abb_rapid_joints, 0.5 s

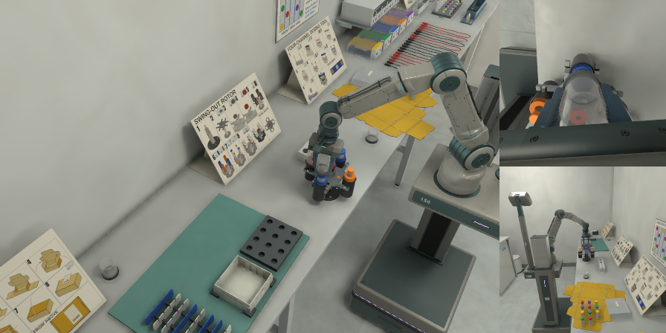R joints 43 26 -14 98 7 56 -70, 364 -410 1002, 0 -1 -100, 18 -98 1, 48. Torso joints 512. Base. Camera 1440 39 2083, -59 -42 -69, -57 82 -1
MoveAbsJ [42.8,26.1,-13.9,98.3,7.1,56.2,-69.6], vmax, fine, tool0;
g_MoveTo 47.6;
Set_torso [512.5];
Set_base [0.0,0.0,0.0];

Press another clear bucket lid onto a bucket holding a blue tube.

MoveAbsJ [42.3,27.5,-14.0,98.7,6.7,54.9,-68.9], vmax, fine, tool0;
g_MoveTo 40.8;
